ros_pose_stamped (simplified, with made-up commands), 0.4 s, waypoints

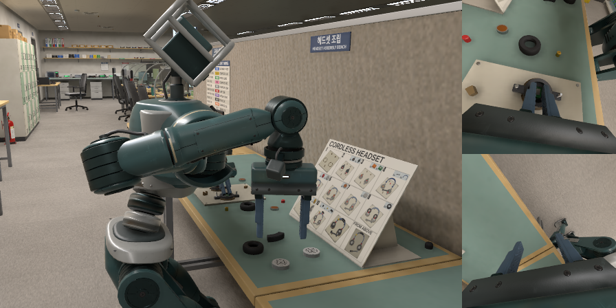R 117 -500 226, 0 0 -100, -94 35 1, 66. L 283 357 32, 1 -71 -71, -100 -2 0, 13. Base. Camera -191 -1155 517, 30 93 -21, 95 -31 0
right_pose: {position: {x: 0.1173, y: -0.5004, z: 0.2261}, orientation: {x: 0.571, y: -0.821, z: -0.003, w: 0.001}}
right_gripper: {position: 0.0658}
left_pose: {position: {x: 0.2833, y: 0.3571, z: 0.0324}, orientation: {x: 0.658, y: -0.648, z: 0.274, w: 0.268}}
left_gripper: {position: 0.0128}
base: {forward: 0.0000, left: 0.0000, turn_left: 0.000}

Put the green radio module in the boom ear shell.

right_pose: {position: {x: 0.1177, y: -0.5002, z: 0.2262}, orientation: {x: 0.571, y: -0.821, z: -0.003, w: 0.001}}
left_pose: {position: {x: 0.2832, y: 0.3571, z: 0.0314}, orientation: {x: 0.658, y: -0.648, z: 0.274, w: 0.269}}
left_gripper: {position: 0.0228}
base: {forward: -0.0001, left: 0.0002, turn_left: 0.000}
